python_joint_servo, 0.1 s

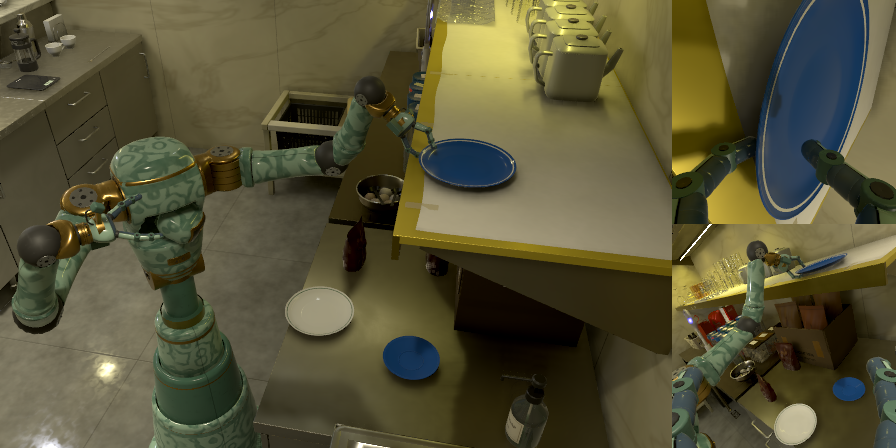R joints 72 37 -13 96 -54 80 -97, 362 -110 618, -2 100 -7, 96 -1 -28, 83, tips 0 -50 96, 0 49 97. L joints 94 58 -27 77 39 -103 -164, 433 472 605, 70 39 -59, 52 29 80, 22, tips 0 15 96, 0 -18 97. Torso joints 496. Camera 1232 -288 1201, -68 44 -59, 55 83 0
right.servo_j([1.258, 0.646, -0.225, 1.671, -0.943, 1.402, -1.685])
right.gripper.move(0.083)
right.move_thumb(0.000, -0.050, 0.096)
right.move_index(0.000, 0.049, 0.097)
left.servo_j([1.644, 1.016, -0.479, 1.349, 0.678, -1.791, -2.857])
left.gripper.move(0.022)
left.move_thumb(0.000, 0.015, 0.096)
left.move_index(0.000, -0.018, 0.097)
torso.move(0.496)

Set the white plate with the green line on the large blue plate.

right.servo_j([1.245, 0.648, -0.222, 1.679, -0.943, 1.400, -1.689])
left.servo_j([1.655, 1.076, -0.531, 1.431, 0.757, -1.820, -2.793])
left.gripper.move(0.019)
left.move_thumb(0.000, 0.015, 0.097)
left.move_index(0.000, -0.015, 0.097)
torso.move(0.499)
